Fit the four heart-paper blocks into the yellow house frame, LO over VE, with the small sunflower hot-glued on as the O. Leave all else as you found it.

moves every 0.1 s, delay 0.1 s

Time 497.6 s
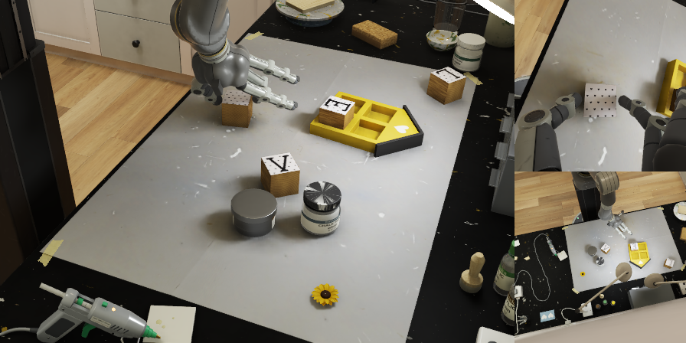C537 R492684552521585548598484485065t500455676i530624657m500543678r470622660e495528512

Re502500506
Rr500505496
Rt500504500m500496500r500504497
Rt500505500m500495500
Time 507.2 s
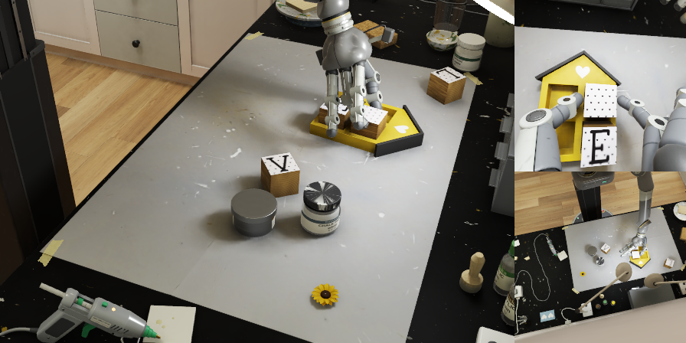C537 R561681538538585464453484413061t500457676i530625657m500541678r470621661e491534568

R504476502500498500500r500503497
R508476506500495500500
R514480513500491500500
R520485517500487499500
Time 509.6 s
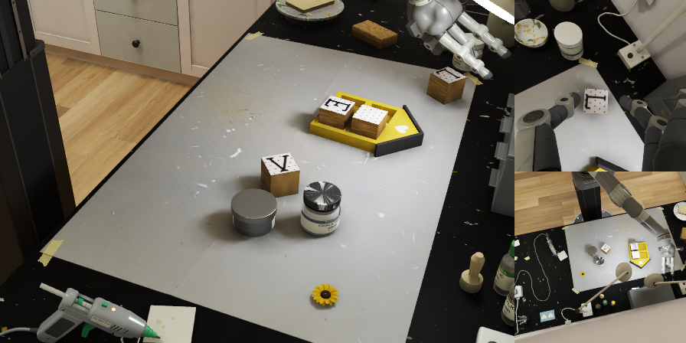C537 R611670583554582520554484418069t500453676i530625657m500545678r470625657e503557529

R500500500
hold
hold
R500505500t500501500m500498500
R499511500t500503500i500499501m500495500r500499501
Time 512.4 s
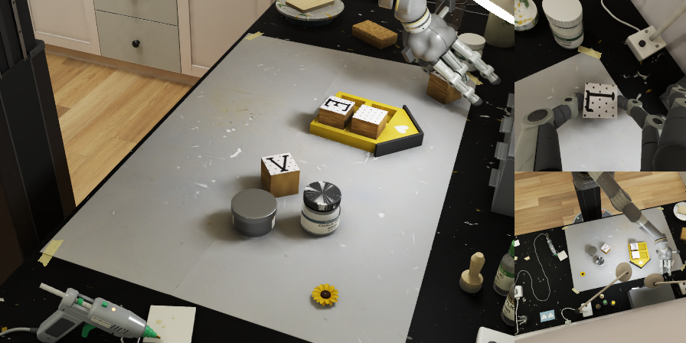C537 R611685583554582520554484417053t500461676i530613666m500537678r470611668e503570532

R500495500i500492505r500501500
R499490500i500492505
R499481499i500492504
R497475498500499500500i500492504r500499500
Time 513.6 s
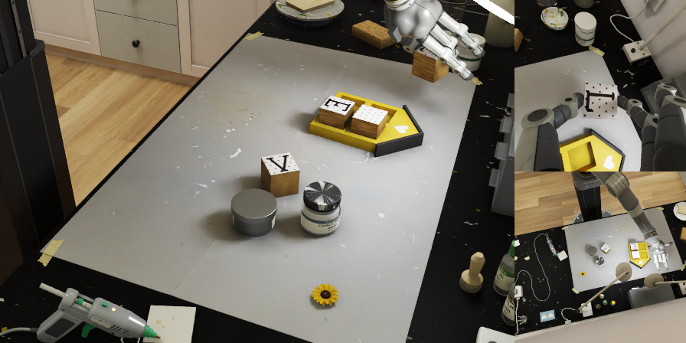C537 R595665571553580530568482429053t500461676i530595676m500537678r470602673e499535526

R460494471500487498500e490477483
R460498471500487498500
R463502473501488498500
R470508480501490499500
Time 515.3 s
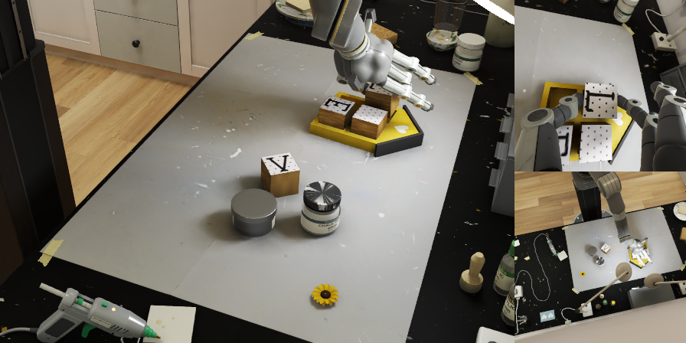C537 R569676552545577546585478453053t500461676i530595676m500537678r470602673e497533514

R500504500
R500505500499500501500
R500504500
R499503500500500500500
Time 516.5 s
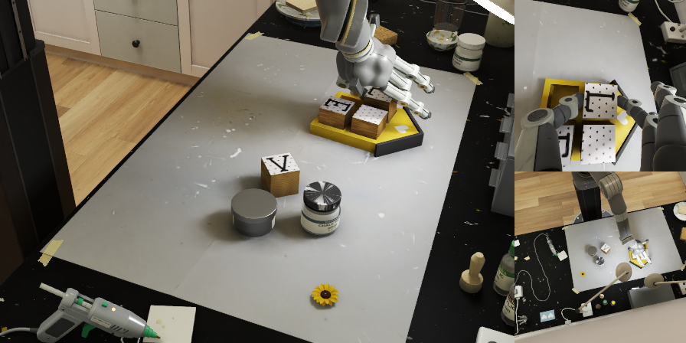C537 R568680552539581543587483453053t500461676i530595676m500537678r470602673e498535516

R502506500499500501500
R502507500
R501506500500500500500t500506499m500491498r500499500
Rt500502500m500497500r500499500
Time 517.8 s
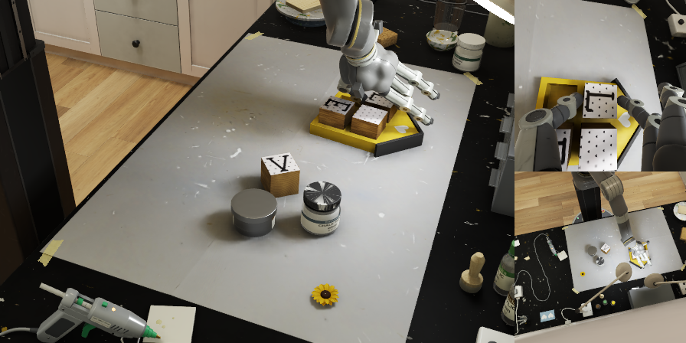C537 R569684552537583542587484454060t500457676i530608670m500540678r470609669e499538517

Ri500513490r500511491
Ri500510492r500506495
R500499500
R500496500
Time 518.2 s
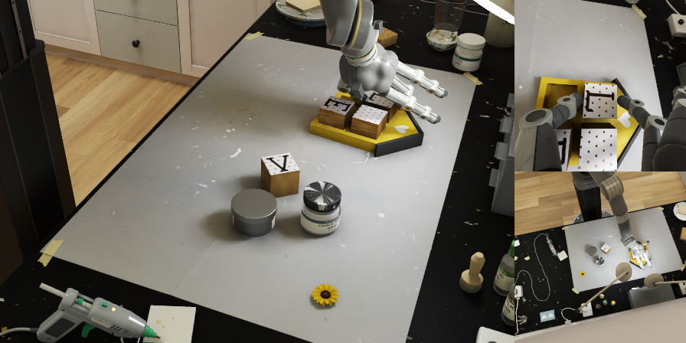C537 R569683552537583542587484454060t500457676i530622659m500541678r470623658e499538517

R500492500t500496500i500502499m500504500r500501499
R499486500t500495500m500505500
R499480499
R497476496499499500500
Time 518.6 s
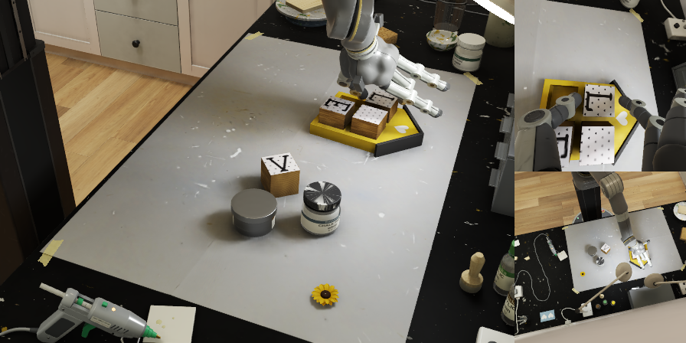C537 R569679552537583542587484454067t500454676i530624658m500544678r470624657e498535517

R493475493497497501500
R489478490493495501500i500502498
R486482487490494501500
R485486486487494503500
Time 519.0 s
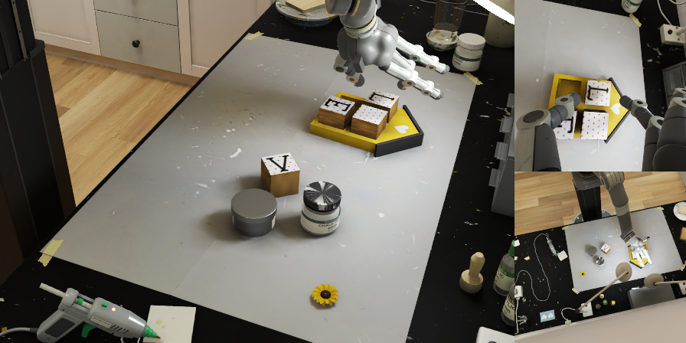C537 R565669548535586538590481460070t500453676i530623659m500545678r470624657e495524519

R485488486485494503500
R487490489483494503500
R488492489482495504500i500503497
R489492490482495504500
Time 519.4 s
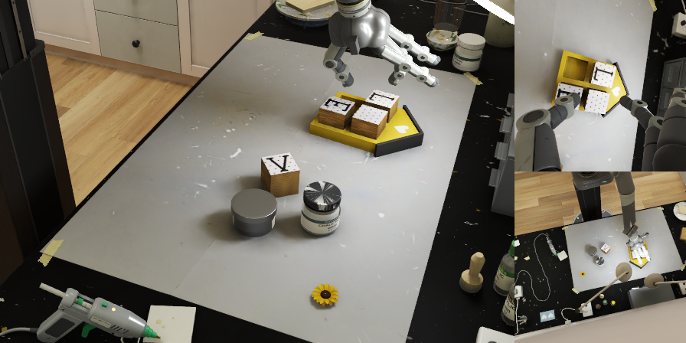C537 R559664542529594520593477473070t500453676i530623659m500545678r470624657e491514532

R490492491483495504500
R489493491482496505500
R489493491482496505500
R490493491482496505500
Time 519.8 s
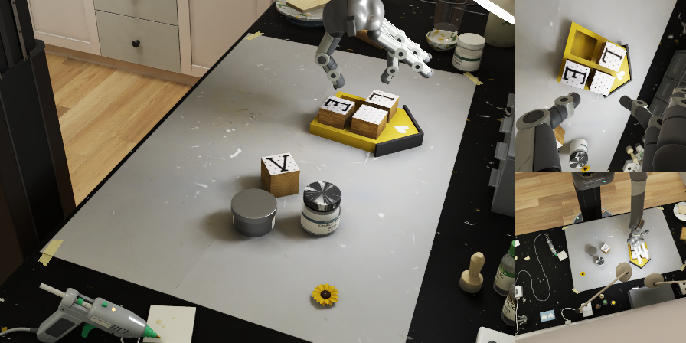C537 R554660537523597497596477485070t500452676i530622659m500545678r470624657e485513557

R489493489482496505500
R488494489483496505500
R486494487484495506500
R483495483486494507500
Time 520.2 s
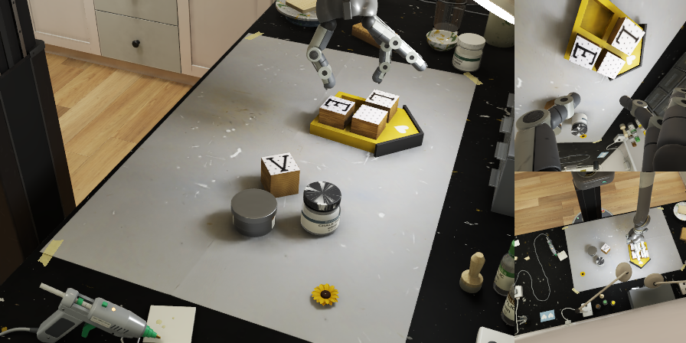C537 R549657531517595474598482497070t500452676i530622659m500545678r470624657e478519580

R481496480489494507500
R478499477495493506500
R477502476502493506500e508482475
R479504476509494505500e514474455
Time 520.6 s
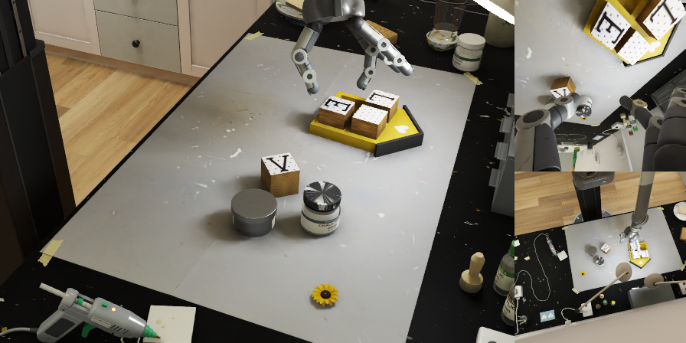C537 R540656522511593465599491509070t500452676i530622659m500545678r470624657e475521586

R482505479514494503500e516471441
R485505482515495501500e514473434
R487505485515496500500e511479433
R488506487516497500500e508485433
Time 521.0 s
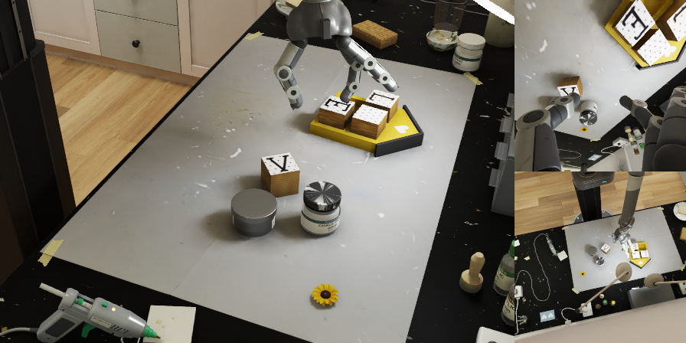C537 R532658513510598484598493516070t500452676i530622659m500545678r470624657e482510562

R489506487517497500500e506491435
R490506486517496500500e505497439
R489507486517496499500e503502439
R489508486518496499500e501507438
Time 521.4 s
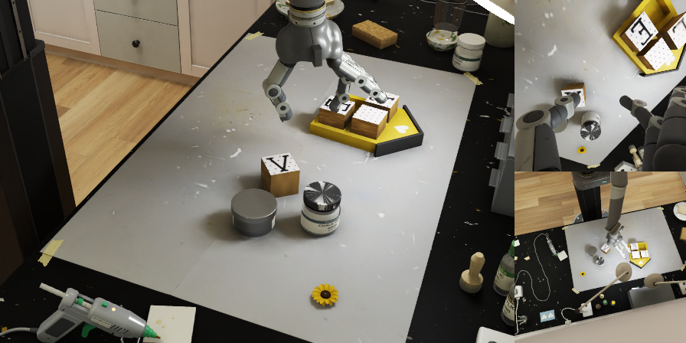C537 R527661508510599509597489520070t500452676i530622659m500545678r470624657e485505535

R488509485518495498500e500512439
R487509484518495498500
R485511483517495498500
R484512482516494498500
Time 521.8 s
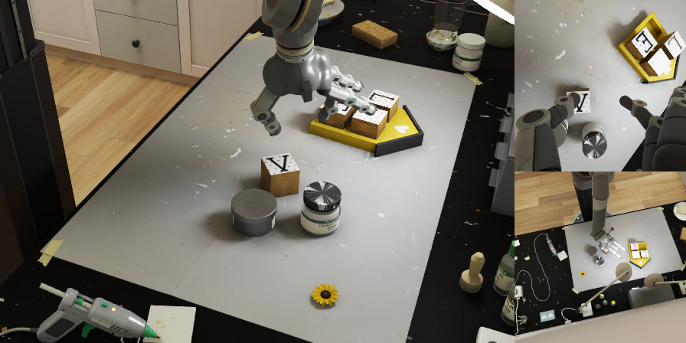C537 R522665502510593534595481524070t500452676i530622659m500545678r470624657e485510509

R484511482513494498500
R486510484509495498500
R490508489505496499500
R494505495503498500500
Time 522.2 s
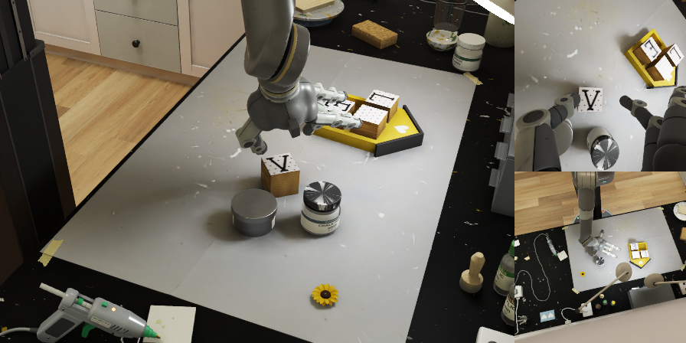C537 R515670495509586550592474528070t500452676i530622659m500545678r470624657e483519491

R498502498
hold
hold
hold
hold
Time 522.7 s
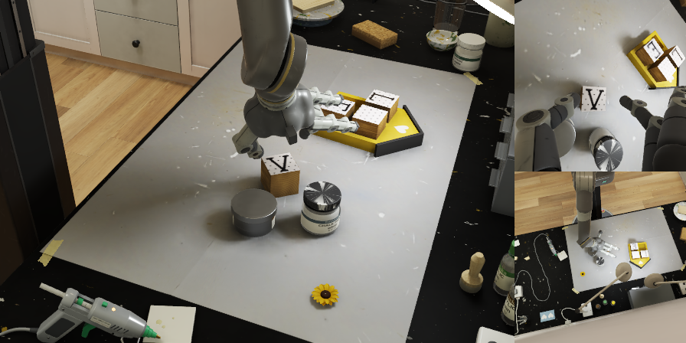C537 R514670494508585552592473529070t500452676i530622659m500545678r470624657e483521488

R500505500t500502500i500502498m500498500
R499511500t500505499i500500499m500493499r500497503
R499517500500499500500t500502500i500502498m500498500r500500501
R500522500i500505496r500501499
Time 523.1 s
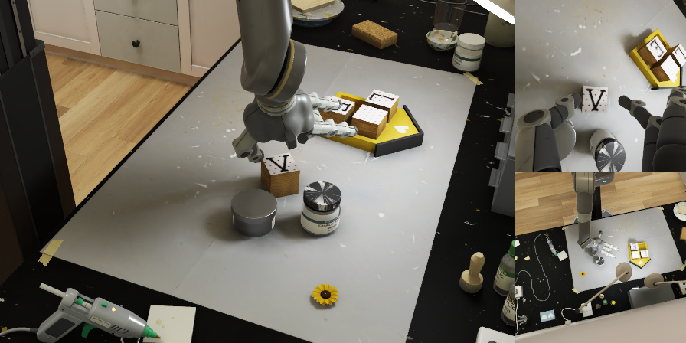C537 R514674494508585552592474529064t500455676i530620661m500542678r470624658e484523487

R500524500i500505496r500501499
R500522499i500504496r500501499e506519497
R500516500i500501499r500503497
R500510500i500502498
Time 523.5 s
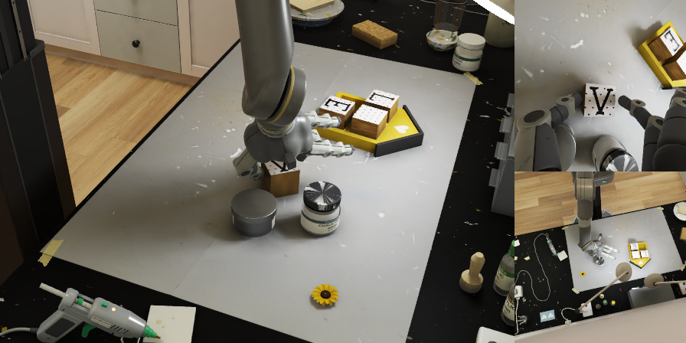C537 R514684494507585552592474530065t500455676i530623659m500543678r470622659e486532485

hold
R499501500
hold
Rt500504500i500502498m500496500r500502498
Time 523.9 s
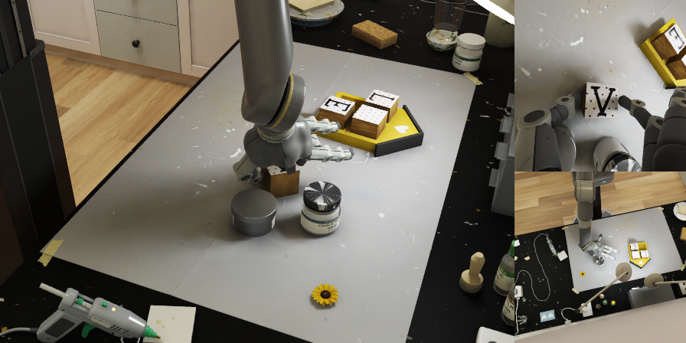C537 R514685494508585552592474530065t500455676i530623659m500543678r470622659e487534484

Rt500505500m500495500
Rt500505500m500495500
Rt500505500m500495500r500503497
Rt500501500m500499500
Rt500503499i500502498m500494499r500502498
Rt500506499i500498501m500490498r500499501
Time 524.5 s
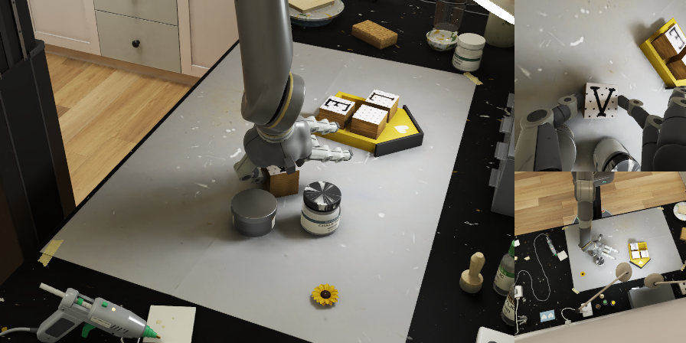C537 R514685494508585552592474530057t500459676i530622660m500539678r470621660e487534484

Rt500508498i500494505m500487497r500495504
Ri500492506r500493506
Rt500509499i500494504m500488498r500492506
Ri500496503r500493505
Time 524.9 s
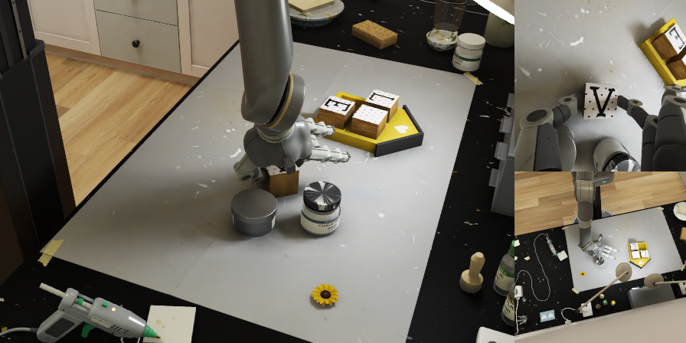C537 R514685494508585552592474530054t500460676i530611668m500537678r470615665e487534484

Ri500499500r500496503
hold
R500499500
R500494500i500494503
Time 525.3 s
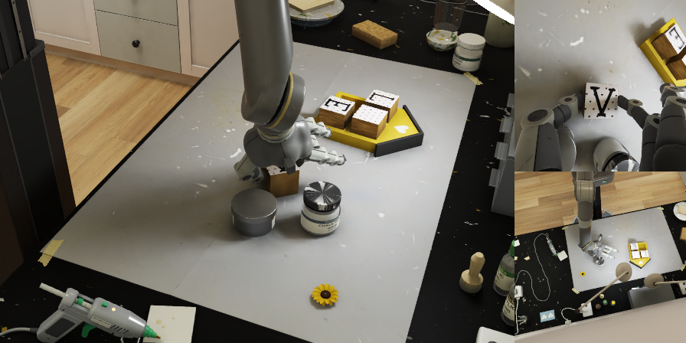C537 R514685494508585552592474530054t500460676i530607670m500538678r470608670e487534484

R500488500i500492505r500499500
R500479500i500492504
R501471501500501500500
R503470505500505500500i500497501r500495503
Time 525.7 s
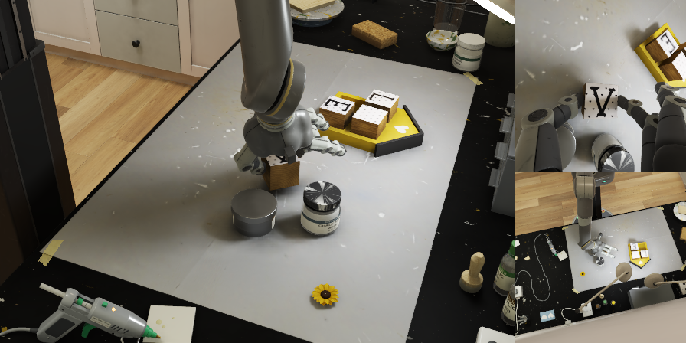C537 R514678494508585552592474529054t500460676i530599674m500537678r470607671e486529485

R505474510501510501500i500496502r500493504
R508481515501514503500e498482515
R510487518501517504500e501485518
R511490519501519505500
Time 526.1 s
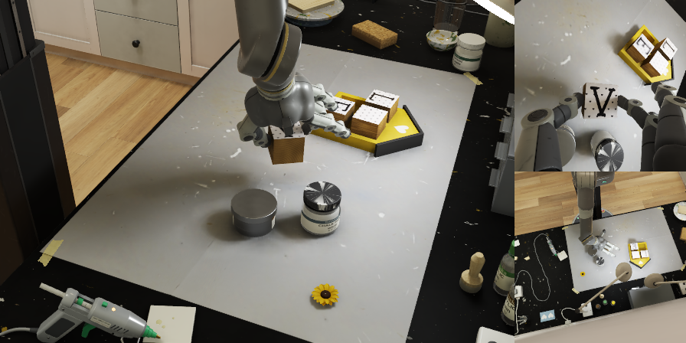C537 R517668499515585550596476513054t500460676i530595676m500537678r470601674e483518490

R511491519501519507500t500508498r500498501
R510491519500518508500
R510492520500518508500
R511491519499518508500
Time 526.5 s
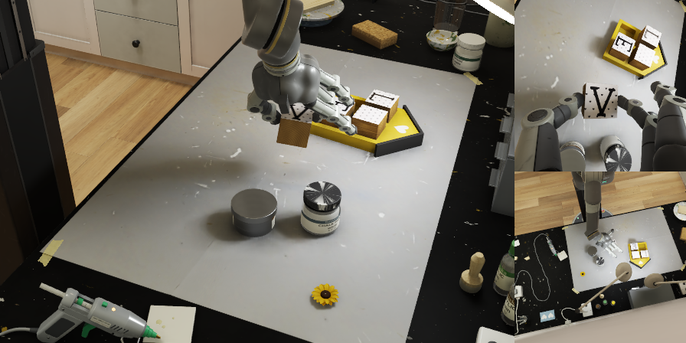C537 R522664508519587546598487484054t500460676i530595677m500537678r470599675e484512500

R510492518498517509500
R511492518498517509500
R511493519497517509500
R511493520496517508500
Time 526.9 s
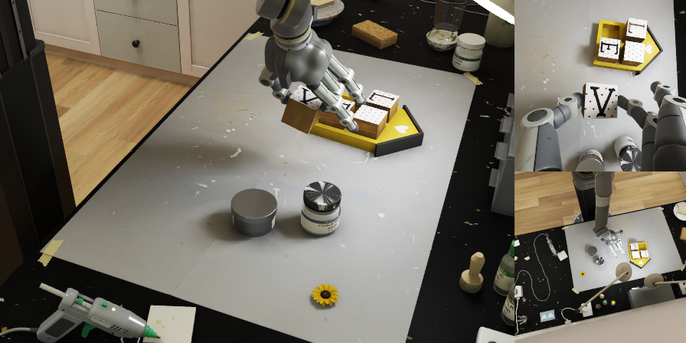C537 R527661516519591538591499458054t500460676i530595677m500537678r470599675e485508514

R511494520495518507500
R511494520494518506500
R511494520494518504500
R511496520493518502500e495497544
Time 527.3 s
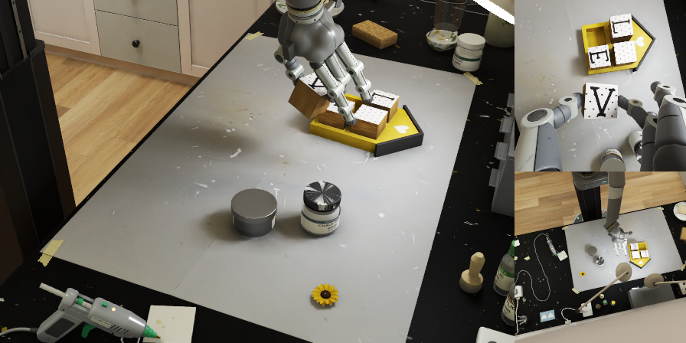C537 R531658525518595525575503434054t500460676i530595677m500537678r470599675e484504531

R511497520492518501500e493499546
R511498521492518499500
R510499521492518497500
R509500520492517495500
